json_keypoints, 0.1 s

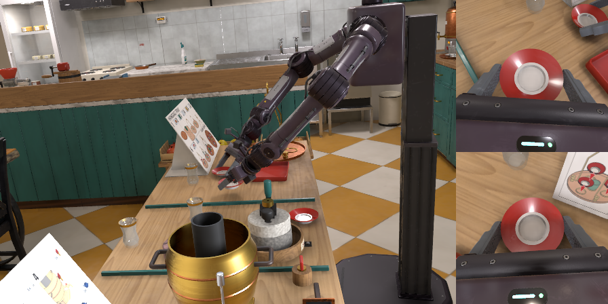R 652 65 19, 54 46 -71, 64 -76 -1, 93. L 555 277 56, 69 -37 -62, -47 -88 0, 94. Base. Camera 88 1716 651, 29 -91 -30, -96 -28 -10
{"right": {"points": [587.8, 10.2, 103.8, 616.0, 108.8, 19.6, 688.9, 22.2, 18.7]}, "left": {"points": [471.7, 321.3, 130.3, 528.2, 226.9, 56.0, 581.2, 327.4, 55.5]}, "base": [0.0, 0.0, 0.000]}

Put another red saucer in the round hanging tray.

{"right": {"points": [587.6, 10.3, 113.5, 618.1, 106.0, 28.8, 687.2, 24.0, 28.9]}, "left": {"points": [471.0, 306.8, 133.1, 526.7, 213.9, 58.4, 579.5, 307.9, 58.7]}, "base": [0.0, 0.1, 0.000]}
